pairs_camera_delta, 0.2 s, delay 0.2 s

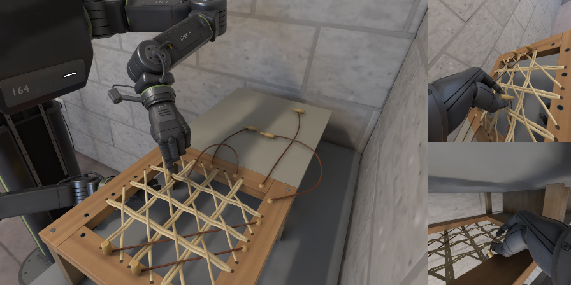R -137 111 565, 59 -18 -79, 80 8 59, 7, tips 12 25 104, 13 54 106, 6 37 61, -8 34 55, -18 33 49. L -85 44 499, 10 88 46, -37 -39 84, 3, tips 13 -27 105, 14 -48 106, 6 -38 53, -8 -36 47, -18 -35 42. Base. Camera 1261, 3 -83 -56

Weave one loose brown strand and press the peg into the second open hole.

R: position x=-4 y=-1 z=+4 rotation rx=-0.3 ry=+0.1 rz=+0.0 grip=-1 thumb thumb_x=+0 thumb_y=+0 thumb_z=+0 index index_x=+0 index_y=+0 index_z=-1 middle middle_x=+0 middle_y=+0 middle_z=+2 ring ring_x=+0 ring_y=+0 ring_z=+0 little little_x=+1 little_y=-1 little_z=+2 | L: position x=-34 y=+28 z=+36 rotation rx=-3.1 ry=-1.5 rz=+1.3 grip=-3 thumb thumb_x=+1 thumb_y=-9 thumb_z=-3 index index_x=+2 index_y=+9 index_z=-4 middle middle_x=+0 middle_y=+0 middle_z=+0 ring ring_x=+0 ring_y=+0 ring_z=+0 little little_x=+0 little_y=+0 little_z=+0 | base forward=+0 left=+0 turn_left=+0.0
